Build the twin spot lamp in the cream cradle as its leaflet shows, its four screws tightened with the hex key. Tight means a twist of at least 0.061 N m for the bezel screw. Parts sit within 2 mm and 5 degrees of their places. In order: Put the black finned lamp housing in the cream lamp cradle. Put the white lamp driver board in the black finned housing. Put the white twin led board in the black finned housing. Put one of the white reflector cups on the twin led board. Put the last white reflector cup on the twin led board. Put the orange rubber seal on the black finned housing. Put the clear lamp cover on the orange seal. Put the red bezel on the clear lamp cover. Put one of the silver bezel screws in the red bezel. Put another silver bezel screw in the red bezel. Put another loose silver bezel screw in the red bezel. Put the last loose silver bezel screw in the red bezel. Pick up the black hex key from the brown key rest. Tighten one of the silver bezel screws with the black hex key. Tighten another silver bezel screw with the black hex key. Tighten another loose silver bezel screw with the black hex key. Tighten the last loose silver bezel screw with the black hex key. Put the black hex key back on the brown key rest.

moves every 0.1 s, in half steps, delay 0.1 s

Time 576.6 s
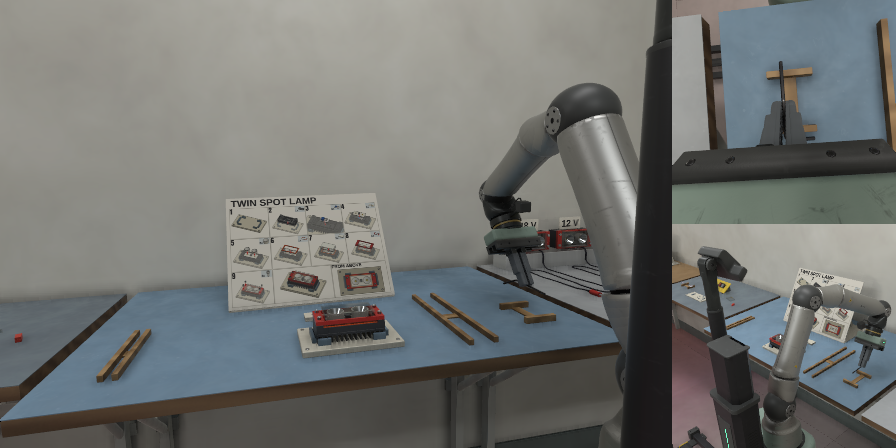C507 R604564458511585448402501482004e595480405

R502510500
hold
hold
R500518500
R500534498500502500500
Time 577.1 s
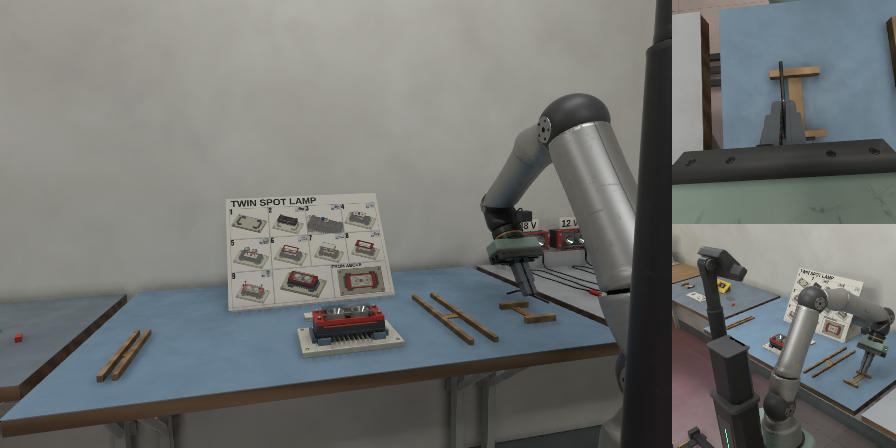C507 R605568458510582444402500482004e594482408

R500532498
R500520500
R498512500
hold
hold
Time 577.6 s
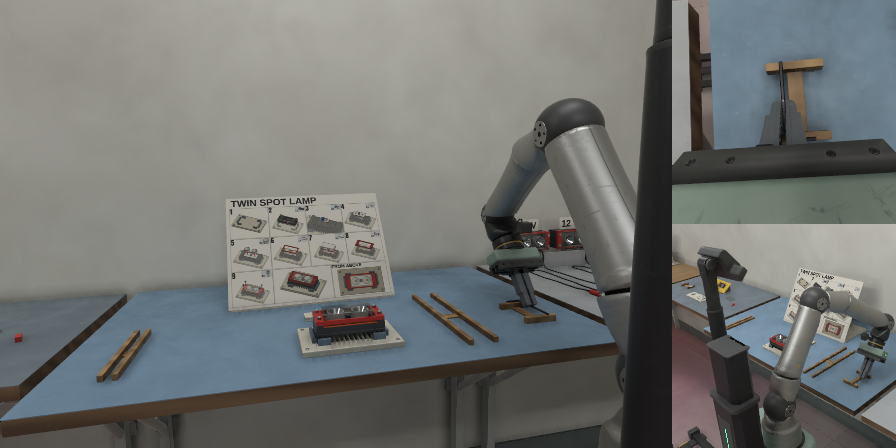C507 R605574457510582444402500483004e594483411

R500504500500500500515
R500504500500500500511
hold
hold
R500490500
